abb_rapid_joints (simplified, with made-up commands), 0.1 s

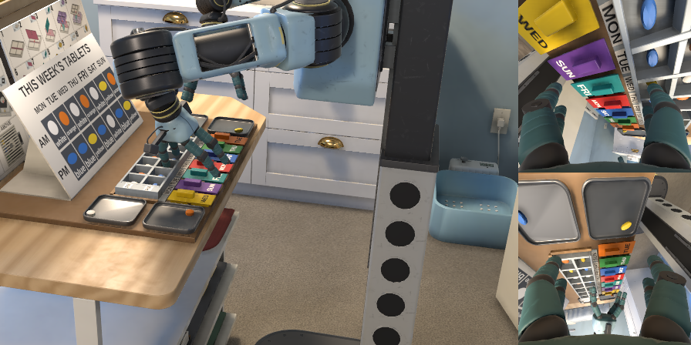R joints 54 75 -68 126 -81 71 45, 344 -188 890, -13 44 -89, -99 -2 14, 112, tips 18 -66 131, 19 66 131, -19 66 131, -19 -66 131. L joints 86 43 -113 116 -78 54 43, 320 58 834, -29 -36 -89, 91 -38 -14, 112, tips 18 66 131, 19 -66 131, -19 -66 131, -19 66 131. Torso joints 683. Base. Camera -84 1421 1492, 17 -88 -43, -98 -21 3
T_ROB_R: MoveAbsJ [54.3,75.3,-68.4,125.6,-80.7,70.6,44.8], v10, fine, tool0;
T_ROB_R: g_MoveTo 111.7;
T_ROB_R: Set_thumb [18.3,-66.4,131.2];
T_ROB_R: Set_index [18.6,66.0,131.0];
T_ROB_R: Set_middle [-18.6,66.0,131.3];
T_ROB_R: Set_ring [-18.6,-66.0,131.2];
T_ROB_L: MoveAbsJ [86.2,42.9,-112.5,116.1,-77.9,54.4,42.6], v10, fine, tool0;
T_ROB_L: g_MoveTo 111.7;
T_ROB_L: Set_thumb [18.4,66.4,131.4];
T_ROB_L: Set_index [18.6,-65.6,130.9];
T_ROB_L: Set_middle [-18.6,-66.0,131.0];
T_ROB_L: Set_ring [-18.6,66.1,131.0];
Set_torso [683.3];
Set_base [0.0,0.0,0.0];

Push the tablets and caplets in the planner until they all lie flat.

T_ROB_R: Set_thumb [18.5,-65.9,131.8];
T_ROB_R: Set_index [18.6,65.7,131.4];
T_ROB_L: MoveAbsJ [86.9,43.2,-112.0,116.5,-77.1,55.5,42.3], v30, fine, tool0;
T_ROB_L: Set_thumb [18.4,65.7,131.7];
T_ROB_L: Set_index [18.6,-65.8,130.8];
T_ROB_L: Set_middle [-18.6,-66.0,130.8];
T_ROB_L: Set_ring [-18.6,66.0,130.9];
Set_base [0.0,0.1,0.0];
